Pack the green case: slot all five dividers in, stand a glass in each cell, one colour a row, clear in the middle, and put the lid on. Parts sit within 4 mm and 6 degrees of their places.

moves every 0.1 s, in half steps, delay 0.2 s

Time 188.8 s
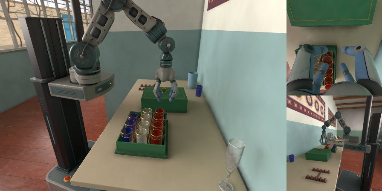C523 R530582445502600500561498421062t500459657i540500657m500540657r460500658e474471439

R572502590500494485500
R570502590499494484500e533524551
R569502588499494484500
R569502588501494481500
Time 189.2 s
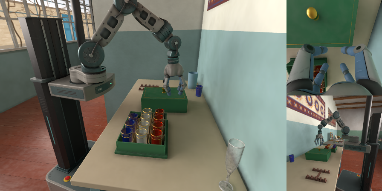C523 R545582464510599500563493423062t500459657i540500657m500540657r460500658e482474450

R569504588501494481500
R569504588499494482500
R569504588499494482500
R570506590499494484500
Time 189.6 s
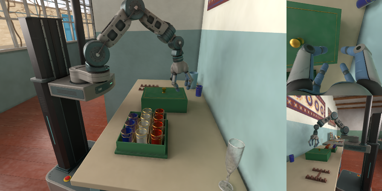C523 R560582483522598501565486425062t500459657i540500657m500540657r460500658e489479461

R571506588499496484500
R571508588499496484500
R569508588498496486500
R569510588499496488500
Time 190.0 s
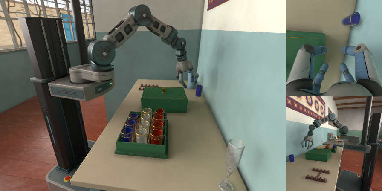C523 R575583502533594501566478428062t500459657i540500657m500540657r460500658e497486475

R568512585499496490500e536562567
R561514576500496492500e535564563
R551514560e530562554
R538516545499498496500e521548544
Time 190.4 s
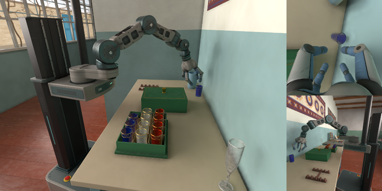C523 R590585520540592501566472430062t500459657i540500657m500540657r460500658e505497489

R524514524
R509508510
hold
hold
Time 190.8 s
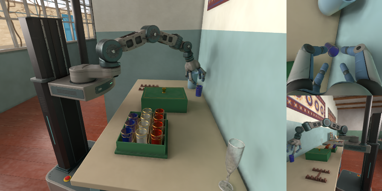C523 R598588530542591501566470431062t500459657i540500657m500540657r460500658e510508499

R504510501
R511526503
R520552503
R523570502
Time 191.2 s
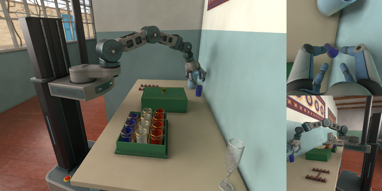C523 R598589531543591501566470431062t500459657i540500657m500540657r460500658e510509499

R516558499
R506532500
R502510499
hold
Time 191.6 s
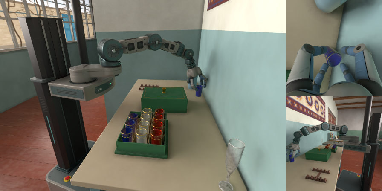C523 R602601531542591501566470431062t500459657i540500657m500540657r460500658e513519502

hold
hold
Rt500505500i496500500m500495500r506500500
hold
Rt500505500i496500500r506500500
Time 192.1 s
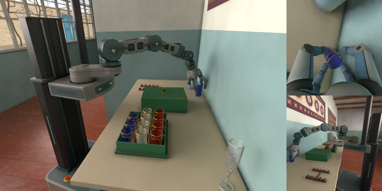C523 R603603531543591501566470431062t500459657i540500657m500540657r460500658e513520502

Rt500505500i496500500m500495500r506500500
Rt500505500i496500500r506500499
Rt500505500i496500500m500496500r506500499
Rt500505500i496500500m500496500r506500500
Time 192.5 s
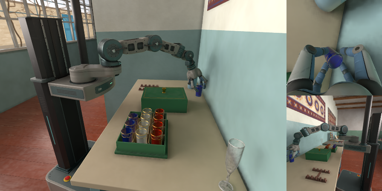C523 R603603531543591501566470431051t500465657i536500657m500535657r466500658e513520502

Rt500501500i501500500m500499500r501500500
Rt500504498i494500498m500494498r506500498
Rt500508497i488500496m500488496r512500495
R498498501t500510496i484500494m500484494r516500493
R498484501
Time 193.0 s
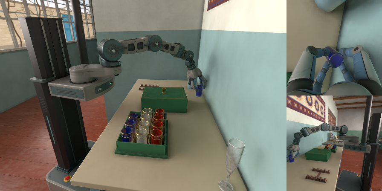C523 R603603531542591501566470431044t500469658i534500657m500532658r470500658e513520502

R498468499i486500495m500486494
R484462494500494500500i487500495
R463466488500488500500
R447476474500480500500
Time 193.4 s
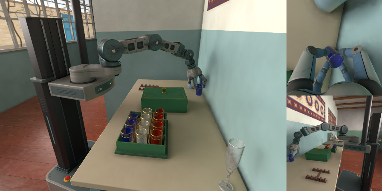C523 R602600531543591501566470431042t500470657i531500657m500531657r471500657e513518502

R440490465501474502500e471444435
R448510465501474502500
R464524469501478502500
R482530482501486502500
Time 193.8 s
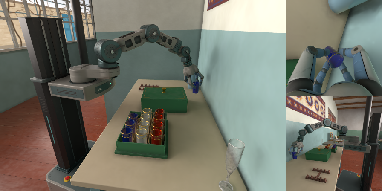C523 R593595527542590506574469440041t500470657i531500657m500530657r471500657e508505492

R493532491
R499526498
R500516500
hold
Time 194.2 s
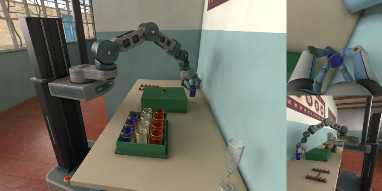C523 R588601522541591511580470449041t500470657i531500657m500530657r471500657e507505486

hold
R500502500t500507497i490500496m500490496r511500495
Rt500502499i497500499m500497499r504500499
Rt500499500i501500500m500501500r499500500
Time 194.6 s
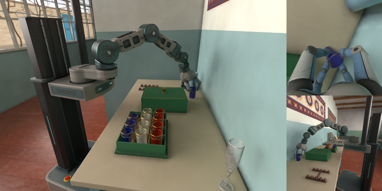C523 R588603522541591511580470448041t500470657i532500657m500531657r471500657e507506487

Rt500497500i503500500m500503500r497500500
Rt500495500i505500500m500505500r495500500
Rt500490500i509500500m500509500r489500500
Rt500492500i506500500m500506500r491500500
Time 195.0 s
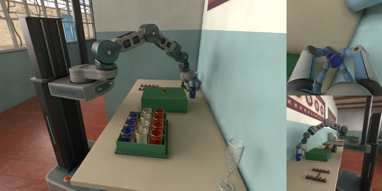C523 R588603522541591511580470448046t500468657i534500657m500533657r469500657e507506487

Rt500496500i503500500r494500500
R502498499501500502500
R504494501498504513500
R505492503493506527500
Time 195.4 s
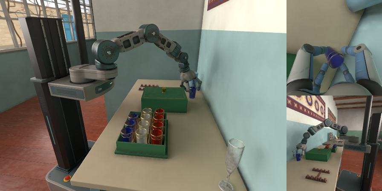C523 R588603522540591511580470448061t500459657i541500657m500540657r460500657e507506487

R506490507491508534500
R505492503491508534500
R502494499495506520500
hold
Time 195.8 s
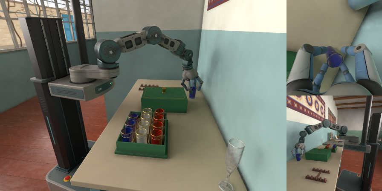C523 R588602523526596506582481446061t500460657i541500657m500540657r459500657e512510490

R499498498
hold
hold
Rt500504500i496500500m500496500r505500500
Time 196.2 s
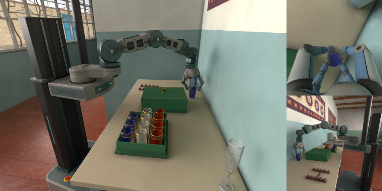C523 R588601522517598504582488444061t500460657i541500657m500540657r459500657e515514493

hold
Rt500504500m500496500
Rt500504500i496500500m500496500r505500500
Rt500504500m500496500r505500500
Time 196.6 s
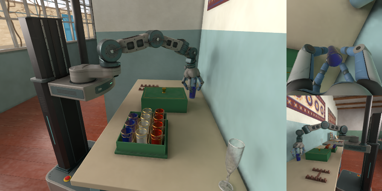C523 R588601523517598504582487444056t500463657i538500657m500537657r462500657e515514493

Rt500504500i496500500m500496500r505500500
Rt500504500i496500500m500496500r505500500
Rt500504500m500496500r505500500
Rt500504500i496500500m500496500r505500500
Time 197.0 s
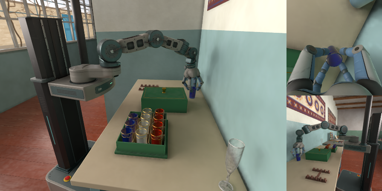C523 R588601523517598504582487444047t500467657i534500657m500533657r468500657e515513493

Rt500499500m500501500r499500500
Rt500502499i497500499m500497499r504500498
Rt500506498i492500497m500490497r510500496
Rt500510496i487500494m500485494r517500493
Rt500510496i486500494m500485494
R500486500i487500495
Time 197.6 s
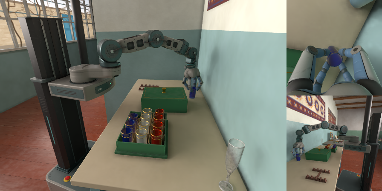C523 R588601523517598504582487444041t500470657i531500657m500530657r471500657e515514493

R500464500
R495438495
R487414489
R473404477
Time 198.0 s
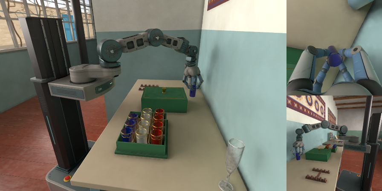C523 R588595522518598504582487445040t500471657i530500656m500530657r471500657e514509492

R458406464501502502500
R445418453501504502500e454424447
R436430443499506502500
R425446436499506502500
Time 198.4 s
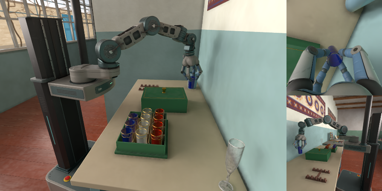C523 R582578517518598504582487444040t500471657i530500656m500530657r471500657e508497487

R420460431501508502500
R418474430500508500500
R416486426500510500500
R414494427499510502500
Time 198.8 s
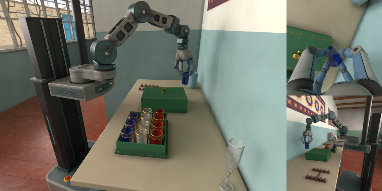C523 R566568504518598503579487440040t500471657i530500656m500530657r471500657e495481474

R414498427499510502500
R415498429501510502500
R415498429501510502500
R414498427501510502500
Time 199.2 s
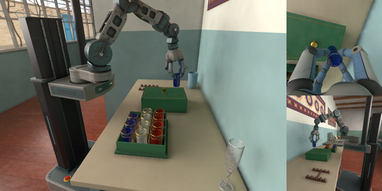C523 R549567489518598501574487434040t500471657i530500656m500530657r471500657e481471462

R416500426499510502500
R417500428499510502500
R417498428499512502500
R415498429501510502500
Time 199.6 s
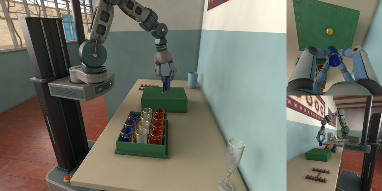C523 R531567473518598500569487429040t500471657i530500656m500530657r471500657e465464451

R414500427501510502500
R417504428501510502500
R417510428499508502500
R418516430498508501500
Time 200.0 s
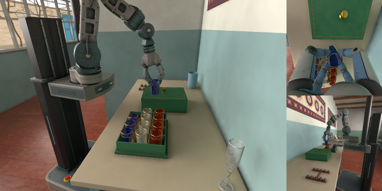C523 R513567458518598499564488424040t500471657i530500656m500530657r471500657e449460440

R418524430500506500500
R425534436501506502500e447504476
R437546447
R454548463
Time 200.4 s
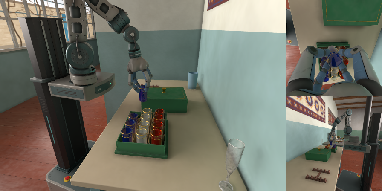C523 R496571443518598498560487421040t500471657i530500656m500530657r471500657e434459433

R478546481500502500500
R493534491
hold
Rm499485494
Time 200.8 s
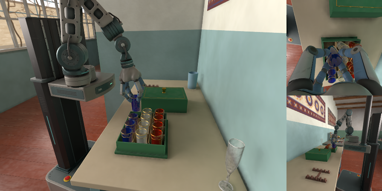C523 R488581437517598498558488420040t500471657i530500656m500530657r471500657e432460431

hold
Rm499485494
Rm499485494
Rm499485494
R500502500m499485494
R498518501m499485494
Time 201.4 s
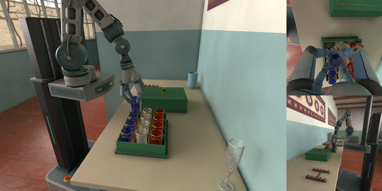C523 R488582436517598498558488420040t500471657i530500656m500529657r471500657e434460432

R498536501m499485494e533512505
R498552499m499485494
R499560498m498485494
R500552500m498485494
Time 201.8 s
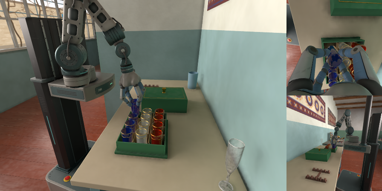C523 R488587437517598498558488420040t500471657i530500656m500529657r471500657e438461432

R501538502m498485494
R500524500500500500500m498485494
R499514498m498485494
R500506500m498485494
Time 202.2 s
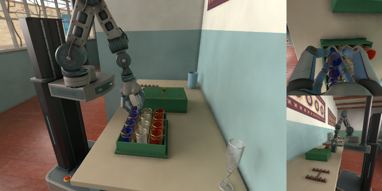C523 R488597437517598498558488420040t500471657i530500656m500529657r471500657e450466434

Rm498485494
Rm498485494e460514499
Rm498485494
Rm498485494
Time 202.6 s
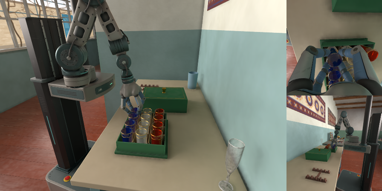C523 R488599437517599498558488420040t500471657i530500656m500529657r471500657e452467435

Rm498485494
Rm498485494
Rt500508497m498485494
Rt500506498i490500497m499489496r512500496
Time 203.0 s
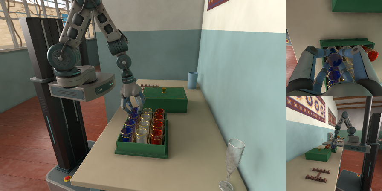C523 R488599437517599497558488420040t500471657i530500656m500529657r471500657e447469434

Rt500502499i497500499m500496499r504500499
Rt500499500i501500500m500501500r499500500
Rt500497500i503500500m500503500r497500500
Rt500495500i505500500m500505500r495500500
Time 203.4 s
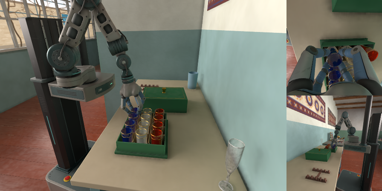C523 R488598436517598497558488420041t500470657i531500657m500530657r471500657e447469434

Rt500490500i510500500m500510500r489500500
Rt500493500i507500500m500508500r491500500
Rm500505500
R500496500r498500500e487500499
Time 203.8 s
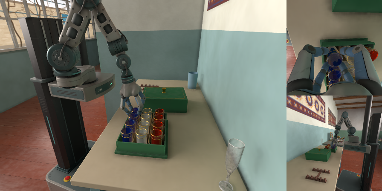C523 R488598436517598497558488420056t500462657i538500657m500537657r463500658e447469434

R500478500t500499501e466494497
R501454502i500500501e449484496
R510430514e443476498
R523416529
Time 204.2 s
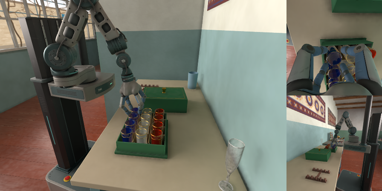C523 R488595436517598497558488420062t500460657i540500657m500540657r460500658e444468434

R539422549499498502500
R553436568499498504500
R562452580500500508500
R566464585503500510500
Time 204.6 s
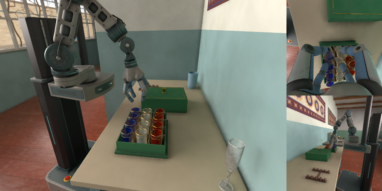C523 R493579444517599497559488420062t500459658i540500658m500540657r460500658e434463434

R569478588503498510500
R572490590501498510500
R572498590501498510500
R570504590501498510500
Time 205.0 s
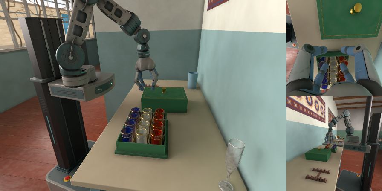C523 R507573462510600499560493421062t500459658i540500658m500540657r460500658e445465440

R569508588503498510500
R568512586502498508500
R562518580501498504500
R553524570501498502500
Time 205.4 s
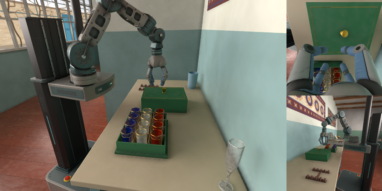C523 R522573481502600499561499421062t500459658i540500658m500540657r460500657e464471450

R537528550
R523528531
R510518514
hold
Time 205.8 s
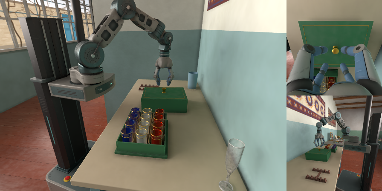C523 R532579494499600499562500422062t500459658i540500658m500540657r460500657e477478461

hold
hold
hold
R502512499t500506500i494500500m500494500r506500500
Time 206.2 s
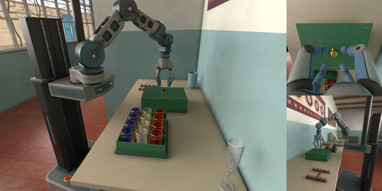C523 R532580495500600500562500422062t500459658i540500658m500540657r460500657e479479462

R500524500m500490500r510500500
R500534500t500506500i494500500m500495500r505500500
R500536500t500506500i494500500m500495500r505500500e510520505
R499534498t500504499i495500499m500497499r504500499e507524502
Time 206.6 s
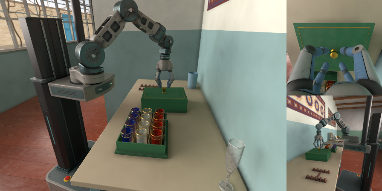C523 R532584495500600500562500422051t500465658i536500658m500534657r466500658e480480463

R499528498t500507498i490500497m500491497r510500497e505514503
Rt500502499i497500499m500498499r502500499e505508503
R500506500t500504499i494500498m500495498r505500498
Rt500498501i503500501m500503502r497500502
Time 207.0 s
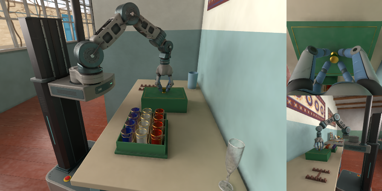C523 R532590494500600500562500422038t500471657i528500656m500528656r472500656e482484464

hold
hold
Rt500504501i497500501m500497501r504500501
Rt500505500m500495500r505500500
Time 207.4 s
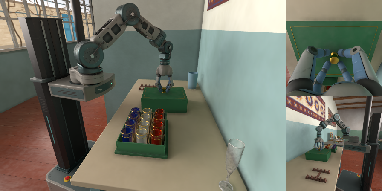C523 R532590495500600500562500422040t500470657i529500657m500530657r471500657e482484464

Rt500505500m500495500r506500500
Rt500506500i495500500m500495500r506500500
Rt500505500i495500500m500495500r506500500
Rt500505500i495500500m500495500r506500500
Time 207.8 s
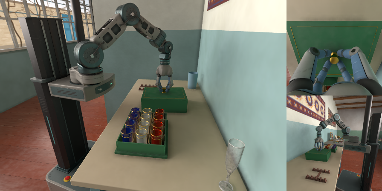C523 R532590494500600500562500422031t500475658i526500657m500525657r476500658e482484464

Ri495500500m500495500r501500500
Rt500502499i499500499m500499499r503500499
Rt500509496i487500494m500487494r515500493
Rt500515492i478500488m500478488r524500487
R500490500t500516491i477500487m500477487r525500486
R500472500t500515492
R499448496500496500500t500515492i477500487m500476487r525500486
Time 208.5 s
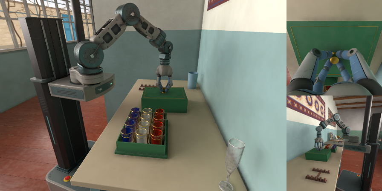C523 R532590494500600500562500422021t500481657i520500657m500520657r481500658e482484464

R499428488500494500500t500517491i474500485m500474484r528500483
R497420474501488502500t500519489i471500482m500471482r531500480
R495418460501480502500t500520489i470500481m500469481r532500479
R491422448500474500500
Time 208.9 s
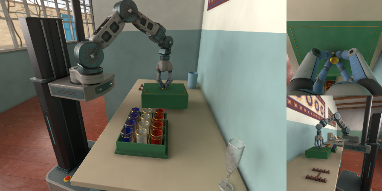C523 R532581493500600500564500423020t500481657i520500657m500520657r481500658e479480461

R487430441500472500500
R486444435500470500500
R485456434500468500500
R486464435500468500500
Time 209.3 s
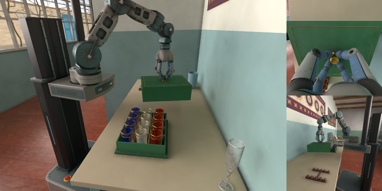C523 R530565483500600500576500435020t500481657i520500657m500520657r481500657e471472453

R484472436498468501500
R482480437498468501500
R480486437501468502500
R480490437501468502500
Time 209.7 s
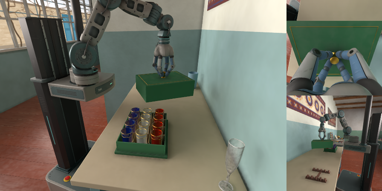C523 R527557470501600500589500455020t500481657i520500657m500520657r481500657e464468445

R480494437500468500500
R478498438500466500500
R476500438498466501500
R476500438498468501500
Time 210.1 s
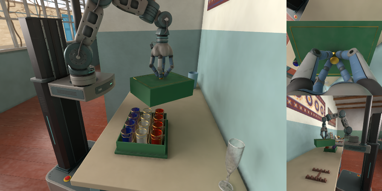C523 R523556456500600501597500477020t500481657i520500657m500520657r481500657e457466439

R475500441500468500500
R474500439500468500500
R472502439500468500500
R471504442498468501500
